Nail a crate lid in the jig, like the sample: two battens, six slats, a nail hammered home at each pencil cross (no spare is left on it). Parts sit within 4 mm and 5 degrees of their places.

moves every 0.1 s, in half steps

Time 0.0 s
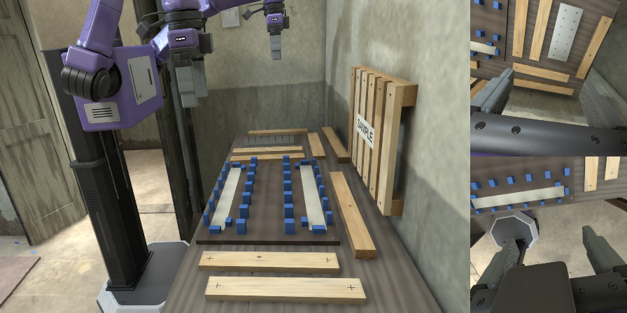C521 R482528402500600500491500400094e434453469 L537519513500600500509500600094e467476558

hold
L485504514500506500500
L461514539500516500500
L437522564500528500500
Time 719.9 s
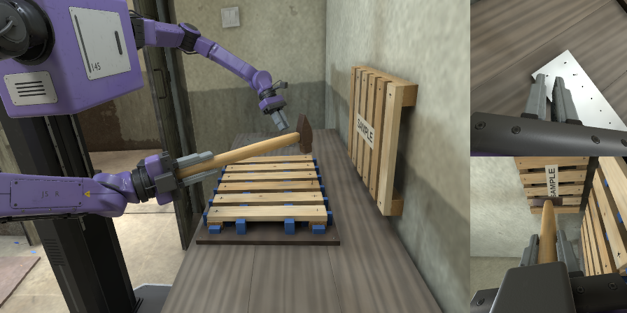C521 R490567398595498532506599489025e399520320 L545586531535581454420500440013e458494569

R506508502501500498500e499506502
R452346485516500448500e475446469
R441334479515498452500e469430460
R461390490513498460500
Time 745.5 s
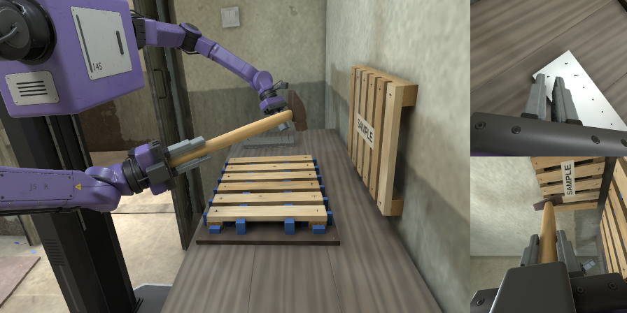C521 R484551396593481531519598504025e394518319 L545587531535581454420500440013e458494569

hold
R467524509507500505500
R434550518510500517500
R403574526515502527500
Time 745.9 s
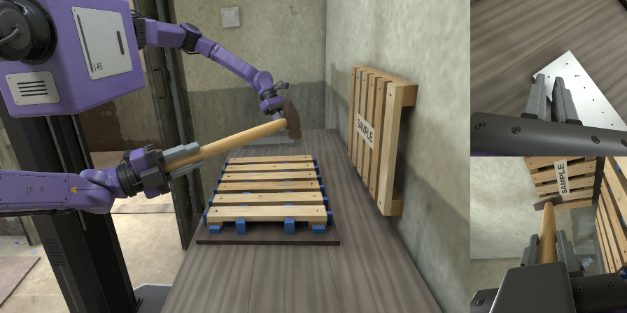C521 R479556398594486530513599507025e393518319 L546587531535582454420500440013e458494569

R396582528516502530500e464512510
R414594524513500523500e468528519
R437600518510500514500e473540525
R464584510505500506500e483540525
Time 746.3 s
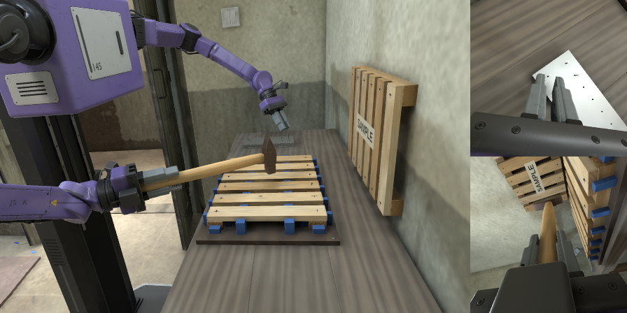C521 R466571401596498530498599513025e388521321 L545587531535581454420500440013e458494569

R482554505
R493526503
R498508503502500501510
R499502502500500500505
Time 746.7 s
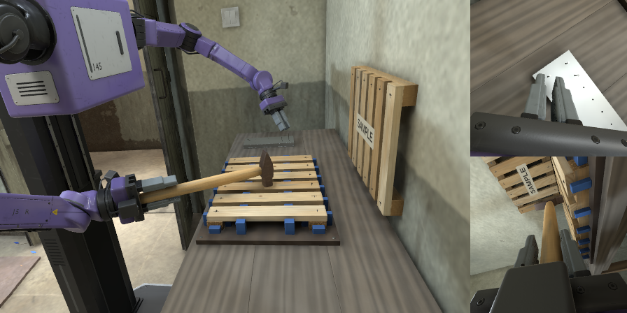C521 R464575402596499529497599513035e387525324 L545587531535581454420500440013e458494569

R500500500
R504502501489500498500
R509500501480500494500
R512500503471500490500
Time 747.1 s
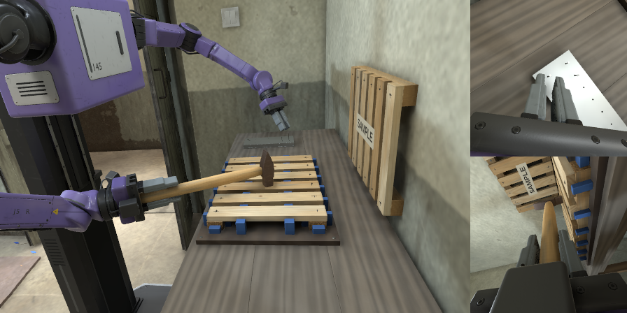C521 R465576402596500529498600507030e388525324 L545587531535581454420500440013e458494569

R514500505466500489500
R514500505466498489500
R514500505468498490500
R509500504477500491500
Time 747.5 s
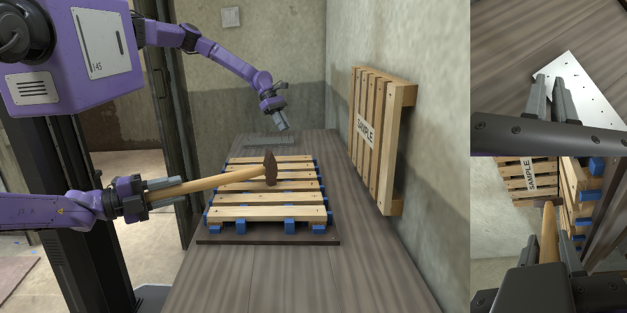C521 R467576402595500530504599489030e389525324 L545587531535581454420500440013e458494569

hold
hold
hold
hold
R500498500500500500470
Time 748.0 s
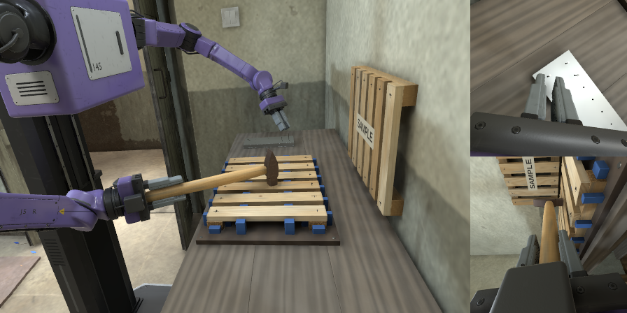C521 R467576403596499529505599485030e389526324 L545587531535581454420500440013e458494569

hold
hold
hold
R500498500
hold
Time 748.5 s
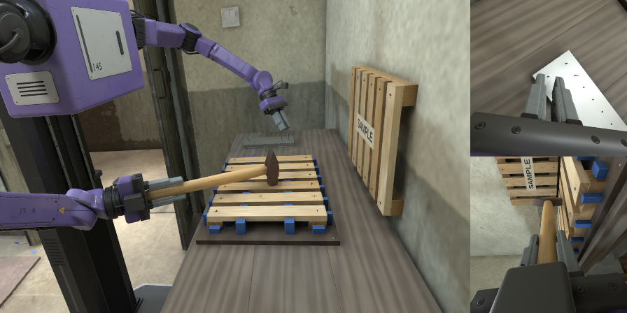C521 R468576403596500529504599485025e389526324 L545587531535581454420500440013e458494569

R500492500
R500462500
R500432500
R500432500
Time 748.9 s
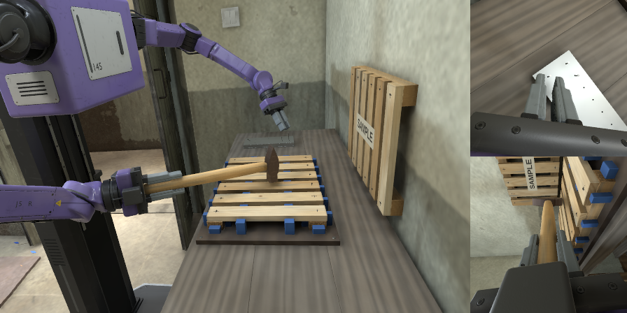C521 R468570403596502529502599484025e389523322 L545587531535581454420500440013e458494569

R500454500
R499476502
hold
hold
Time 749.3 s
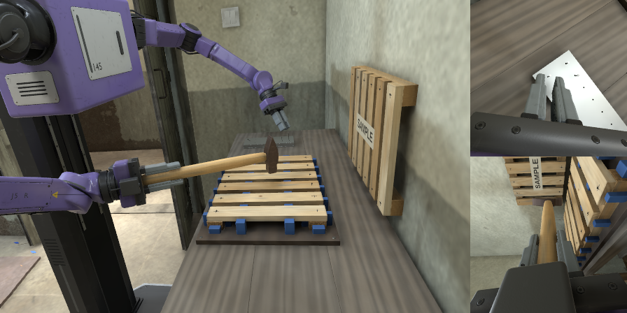C521 R468566403596502529503599485025e389520321 L545587531535582454420500440013e458494569

R500496500
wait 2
R532464488507498486500
R565428476511496476500
R591398465514494469500e525478485
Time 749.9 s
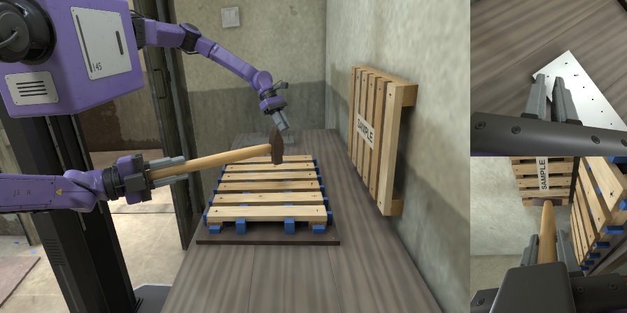C521 R473561401595496531508599488025e390519320 L545587531535581454420500440013e458494569

R595394463516496465500
R569420474
R545472487506500487500
R559608509491500530500
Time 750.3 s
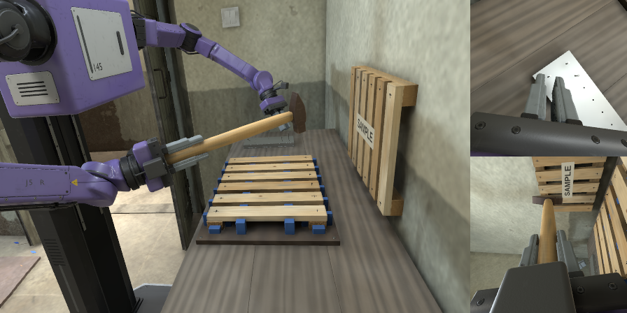C521 R484551397594485532518598493025e394516318 L545587531535582454420500440013e458494569

R588736526478500572500
R559668521485500550500e522574539
R486468500503498488500e491490496
R428324482517498446500e468422461
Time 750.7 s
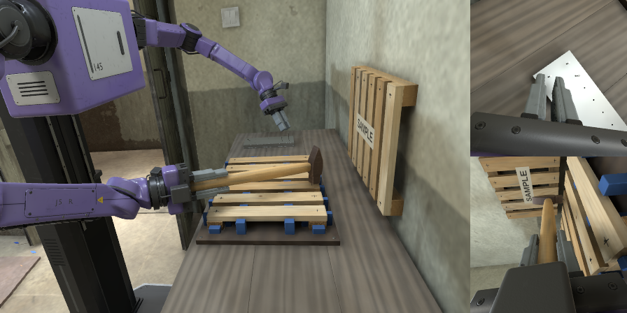C521 R491568398595504531500599487026e397527323 L546587531535582454420500440013e458494569

R429318480516498448500e472418459
R476440500509498477500
R545634519489500538500
R580728528479500570500
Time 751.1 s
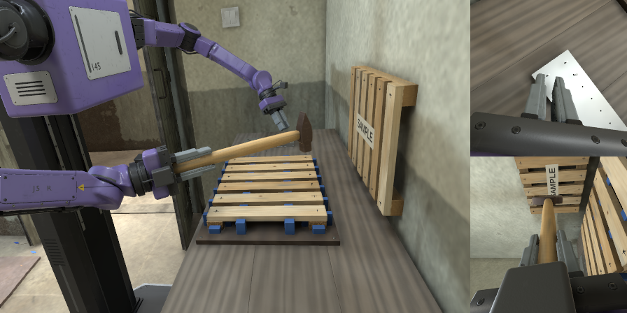C521 R489563398595499531505599488025e394519320 L545586531535581454420500440013e458494569

R536598515492500529500e510548524
R461390490511498462500e482460480
R418312478518498445500e464416456
R435336482
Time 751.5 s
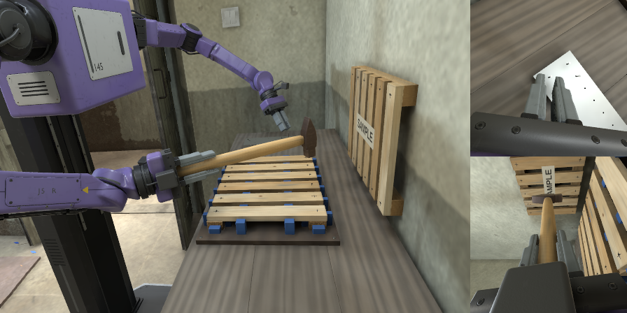C521 R486556397594490531514599491025e394521320 L546587531535581454420500440013e458494569

R497502505500498500500
R565678522482500555500
R577716529479500566500
R520552509497500512500e503530517
